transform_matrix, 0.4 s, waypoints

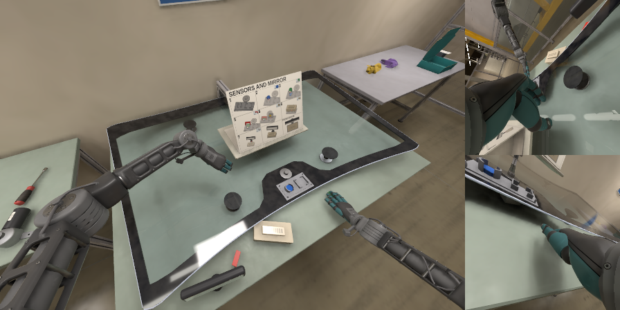R 509 -486 846, 10 1 -99, 99 3 10, 28, tips 55 104 74, 26 140 101, 4 153 102, -18 145 98. L 623 88 1040, 37 -21 -90, 50 87 0, 39, tips 15 -20 124, 22 -74 125, 4 -74 125, -13 -75 122. Base. Camera 234 6 1655, 60 5 -80, 8 -100 0
right matrix: -0.032 0.994 0.102 0.509 0.999 0.031 0.011 -0.486 0.008 0.102 -0.995 0.846; gripper: 0.028; thumb: 0.055 0.104 0.074; index: 0.026 0.140 0.101; middle: 0.004 0.153 0.102; ring: -0.018 0.145 0.098
left matrix: -0.785 0.495 0.372 0.623 0.446 0.869 -0.215 0.088 -0.430 -0.002 -0.903 1.040; gripper: 0.039; thumb: 0.015 -0.020 0.124; index: 0.022 -0.074 0.125; middle: 0.004 -0.074 0.125; ring: -0.013 -0.075 0.122
base: 0.000 0.000 0.000

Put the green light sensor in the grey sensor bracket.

right matrix: -0.030 0.999 0.045 0.482 1.000 0.030 0.011 -0.490 0.009 0.045 -0.999 0.856; gripper: 0.026; thumb: 0.056 0.104 0.074; index: 0.026 0.143 0.098; middle: 0.004 0.150 0.106; ring: -0.018 0.144 0.098
left matrix: -0.785 0.495 0.372 0.623 0.447 0.869 -0.214 0.088 -0.429 -0.002 -0.903 1.040; index: 0.021 -0.075 0.125
